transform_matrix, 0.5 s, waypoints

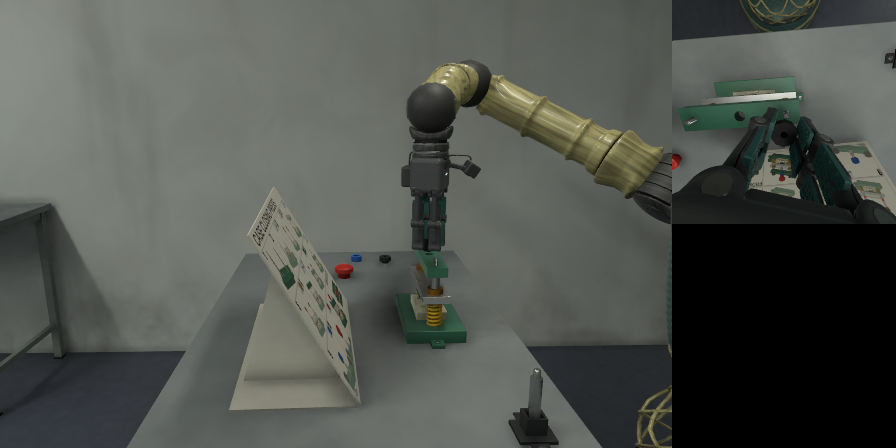R 644 -124 194, 0 0 -100, 50 87 0, 27. Camera 946 785 439, -14 -96 -22, -99 15 -2
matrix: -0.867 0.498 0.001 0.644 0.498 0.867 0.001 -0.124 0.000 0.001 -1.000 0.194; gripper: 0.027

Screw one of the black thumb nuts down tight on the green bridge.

matrix: -0.867 0.498 0.000 0.631 0.498 0.867 0.001 -0.118 0.000 0.001 -1.000 0.180; gripper: 0.011
